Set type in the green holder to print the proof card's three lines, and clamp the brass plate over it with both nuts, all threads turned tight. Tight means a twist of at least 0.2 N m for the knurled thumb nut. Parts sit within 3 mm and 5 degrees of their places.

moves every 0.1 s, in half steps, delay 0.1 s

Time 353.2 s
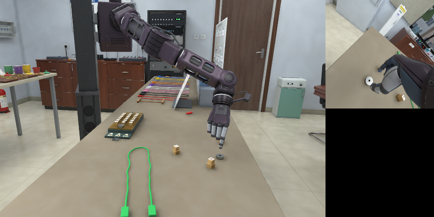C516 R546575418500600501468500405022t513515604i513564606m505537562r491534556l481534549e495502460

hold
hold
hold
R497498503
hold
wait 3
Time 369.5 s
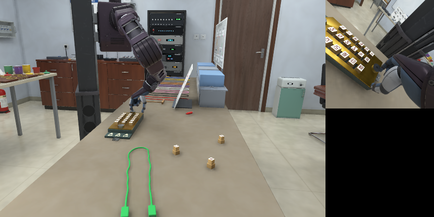C516 R470580518500600501401500513022t513516604i511566605m505536562r492534555l482533550e485509458

R513500488i498490498
R505500482
R497500476i497496499
R488500475i497500500
R481500477i496503500
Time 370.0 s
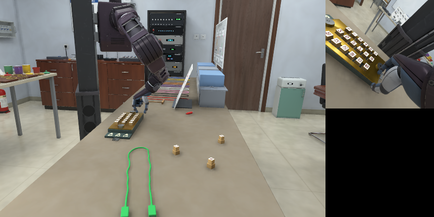C516 R472580514500600501401500513016t513516604i513554604m505536562r492534555l482533550e486506457

R474500483i496506501
R475500493i495509501
R476500503i495511501
R482500516i495514501
R488500528i495516502
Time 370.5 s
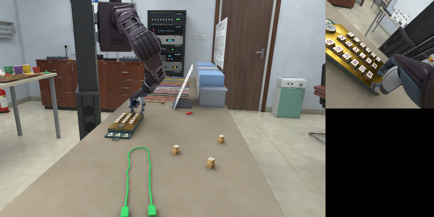C516 R468580510500600500401500513015t513516604i513551603m505536562r492534555l482533550e484503455

R497500538i494520502
R504498545i494523502
R511498547i493527502
R510500540i492532502
R508504517i492534501
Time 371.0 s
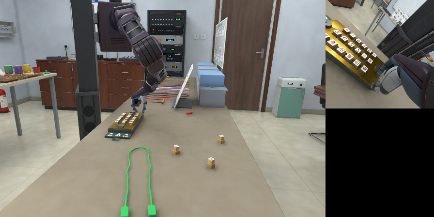C516 R471579516500600500401500512015t513516604i513552603m505537562r492534555l482533550e485508458

R509504495i494526498
R509502483i500497500
R506500480i503484501
R498500480i503481502
R491500473i504478501
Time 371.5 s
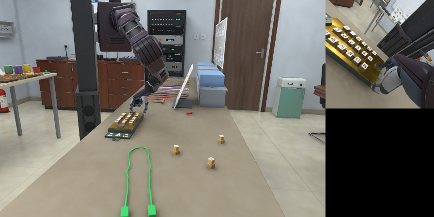C516 R472580516500600501401499514030t513516604i509582604m505537562r492534555l482533550e486507458

R487500468i505475500
R486500473i505471500
R488500490i505470498
R490500507i502476497
R492500521i501487497
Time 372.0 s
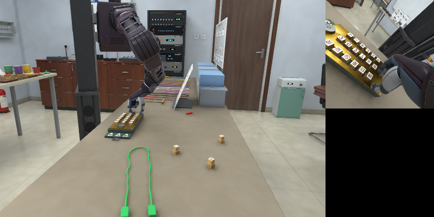C516 R468580510500600501401500513017t513516604i515555604m505537562r492534555l482533550e484503455

R495500527i500497499
R503500533i499503501
R510498537i498511503
R516500535i497517505
R516502523i496522506
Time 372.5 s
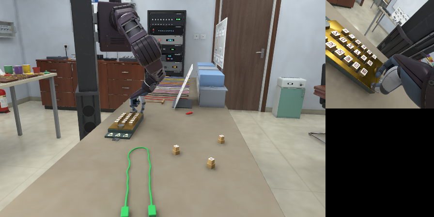C516 R469580515500600500401500513011t513516604i516543600m505537562r492534555l482533550e484507457

R515502511i495523504
R514502498i496521502
R508502488i497517501
R501502480i498513500
R491502473
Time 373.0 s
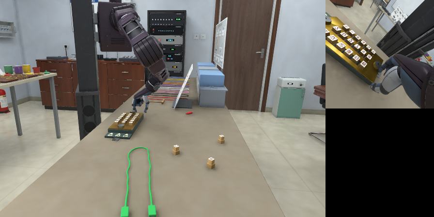C516 R473580517500600501401500513022t513516604i511565605m505537562r492534555l482533550e486508458

R483502467i500508500
R473502462i500507500
R464502467
R465504483i499516501
Ri499518501
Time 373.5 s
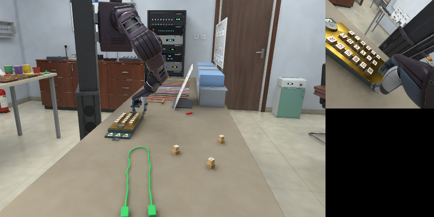C516 R470580510500600501401500513018t513516604i513557604m505536562r492534555l482533550e484503455

Ri499516500
R498498507i499507500
Ri500494500
Ri501489500
R500500500i501489500
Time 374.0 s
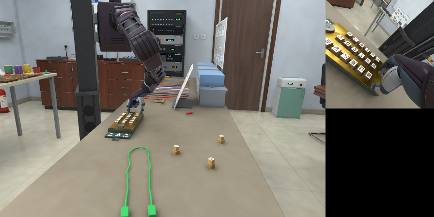C516 R468580511500600501401500513025t513516604i512572606m505537562r492534555l482533550e483503455

Ri501491500
Ri500492500
Ri500492499
R501500504i500492499
R495500510i500491499
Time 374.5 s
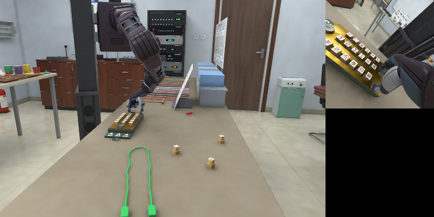C516 R468580511500600501401500513023t513516604i513566606m505537562r492534555l482533550e483503455

R495500518
R499500525i500492499
R507500531
R516500535i499494499e515518516
R524500532
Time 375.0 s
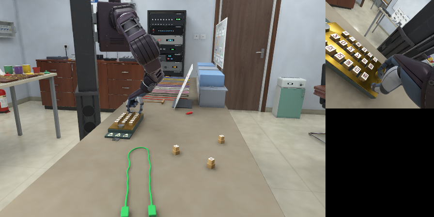C516 R467580514499600500401499512023t513516604i514567606m505537562r492534555l482533550e484506456

R529500522
R528500510i500487498
R523500495i501487498
R515500486
R505500479i501496500
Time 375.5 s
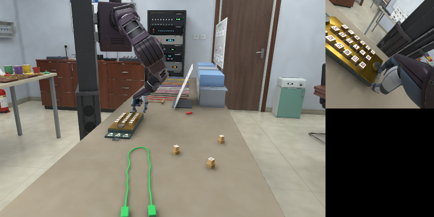C516 R472580517500600501401500513018t513516604i512557604m505536562r492534555l482533550e486508459

R497500479i500504501
R488500478i500507502
R481500479i500509502
R475500485i500511502
R473500492i499513502
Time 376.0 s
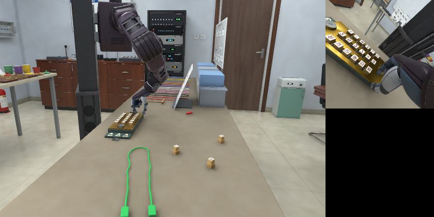C516 R471580512500600501401500513016t513516604i514554604m505536562r492534555l482533550e485504456

R474500505i499515501
R484500518i498516501
R493500528i498513500
R503500533
R513500532i498501500
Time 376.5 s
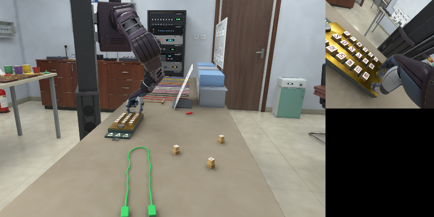C516 R467580513500600501401500513025t513516604i513571606m505537562r492534555l482533550e484505456

R517500525i499498500
R521500516i499495500
R520500506i500493500
R520500498i501492500
R513500488i502491500
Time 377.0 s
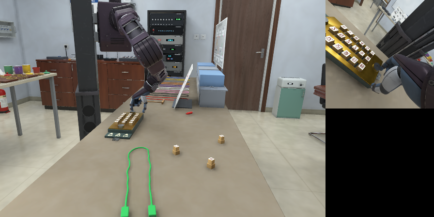C516 R471580517500600501401500513025t513516604i511570605m505537562r492534555l482533550e486509459

R505500479i502491499
R497500473i502490499
R487500466i503490499
R477500461
R471502472
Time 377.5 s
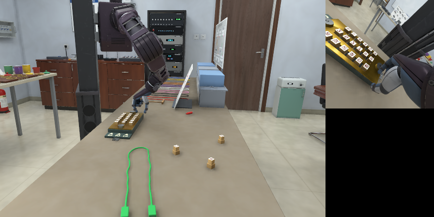C516 R472580514500600501401500514017t513516604i513555603m505536562r492534555l482533550e486505457

R472502490i500505502
R477500508i500507502
R485498519i499507502
R495498527i499510501
R501498534i499512501
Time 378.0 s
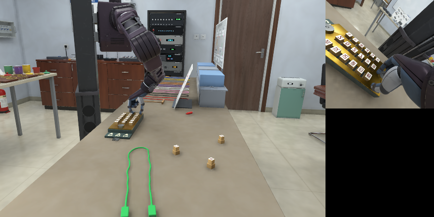C516 R468580511500600500401500513016t513516604i516554604m505537562r492534555l482533550e484504455

R508498541i497514501
R512498543i495515501
R518500543i493515501
R518500540i490514501
R517500533i488511500
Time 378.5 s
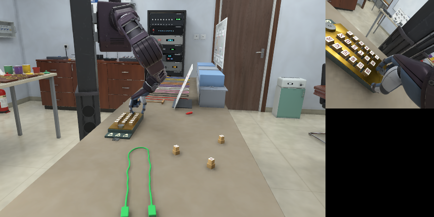C516 R470580513499600498401500511021t513516604i522564605m505537562r492534555l482533550e485507458

R512500522i484507499
R505500509i481501498
R497500500i479496498
R489500494i480493498
R483500497i482492498
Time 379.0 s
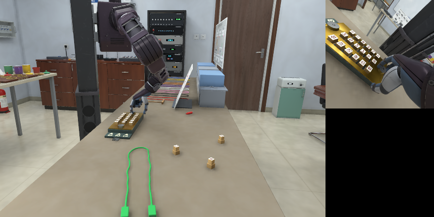C516 R472580512499600499401500510025t513516604i519572606m505537562r492534555l482533550e486506457

R480500502i487491498
R486498508i490493498
R493498510i492495498
hold
Ri492498498
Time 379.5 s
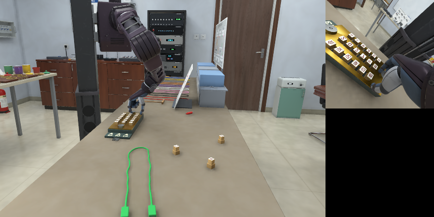C516 R468580510500600500401500512020t513516604i511562605m505536562r492534555l482533550e484503455

hold
R500498511i493499499
R497498514i493500499
R492498518
R493498528
R500498535i493501499
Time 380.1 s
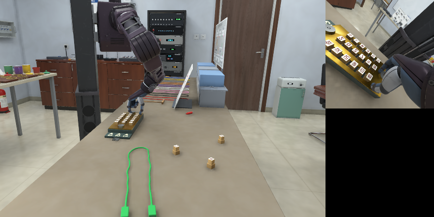C516 R467580511500600500401500512020t513516604i511562605m505536562r492534555l482533550e484504455

R510500537
R519500532i495494498
R523500522
R525500512i496491498
R523500501i497490499
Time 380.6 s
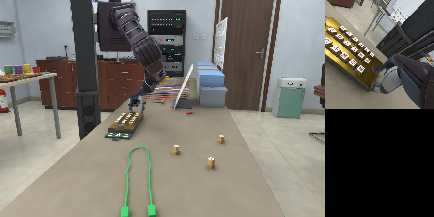C516 R469580517500600501401500513023t513516604i511569605m505537562r492534555l482533550e485509458

R517500492i497490499
R511500485i497490499
R504500478i497492499
Ri497494499
R496500487i497498499
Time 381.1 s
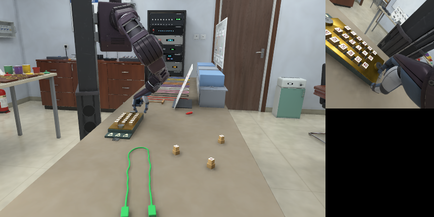C516 R473580515500600501401500513018t513516604i512558605m505536562r492534555l482533550e486507458

Ri497501500
Ri496503500
Ri496505500
R496500498i496506500
R493500495i496507500
R489500491i496508500
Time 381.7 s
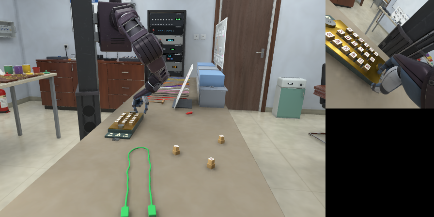C516 R473580514500600501401500513017t513516604i512557604m505536562r492534555l482533550e485506457

R486500488i496510501
R485500489i496511501
R483500491i496513501
R482502495i496514501
R479500498i496516501
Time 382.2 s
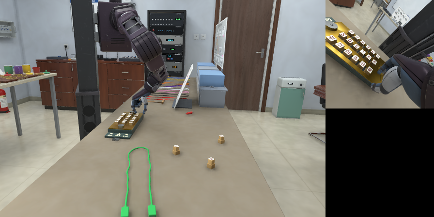C516 R471580512500600501401500513017t513516604i512556604m505536562r492534555l482533550e485504456

R477500502i496518501
R497498503500500500500i496519501
Ri496520500
hold
hold
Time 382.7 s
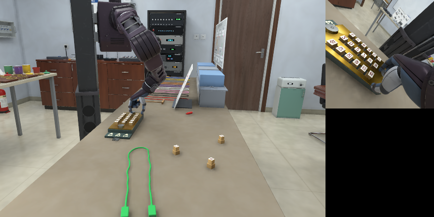C516 R470580510500600500401500512024t513516604i512569606m505537562r492534555l482533550e484503455

R501500507i498502499
Ri499498500
Ri499495500
Ri499493500
Ri500491500
Ri500490500
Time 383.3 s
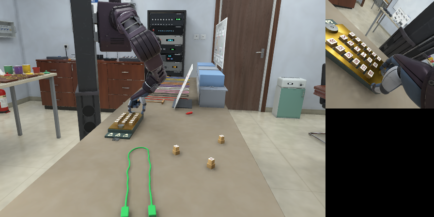C516 R470580510500600500401500512026t513516604i511573605m505537562r492534555l482533550e484503455

Ri500488500
R503496503500496500500i500487500
R503490500500488500500i500487499
R498486504500474500500i500488499
R493484510500460503500i500492499e519518518
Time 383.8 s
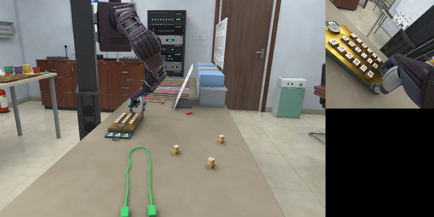C516 R470579510500600500400500507020t513516604i512562605m505537562r492534555l482533550e484503455

R481488518500452503500i500501500e536528533
R475490523500448503500i500504501e565522546
R474494524500450503500i500505501e580518560
R479496519497454503500e584510564
R487498512497468503500e557506550
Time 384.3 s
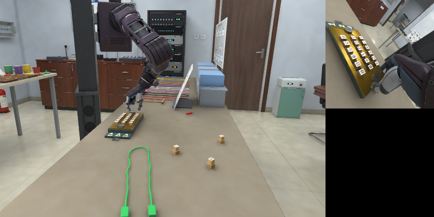C516 R465576514498600500405498469020t513516604i513562606m505537562r492534555l482533550e495508463

R494500505499484501500e529502525
hold
hold
hold
hold
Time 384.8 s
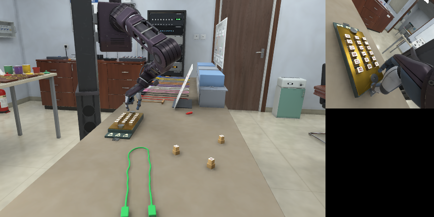C516 R464576515497600499409497459020t513516604i513563606m505537562r492534555l482533550e502509470

Re506496503
R499500501
hold
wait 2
R500504503
R498508504e508498509
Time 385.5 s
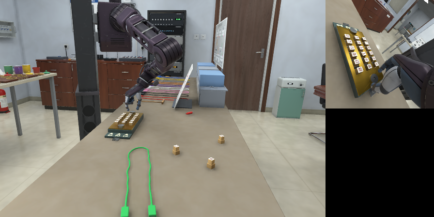C516 R464577515497600499409497459020t513516604i513563606m505537562r492534555l482533550e503508470

R497512503e512498510
R499512501e511498512
R501512501e508500509
R501510501e508498509
R499508501e508498509
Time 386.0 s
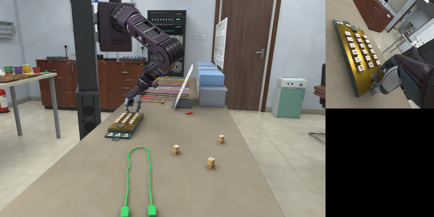C516 R464579515497600499409497459020t513516604i513563606m505537562r492534555l482533550e505508472

R499508501e508498509
hold
R501504501t500499501
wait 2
R499502501
R499500501t500498501
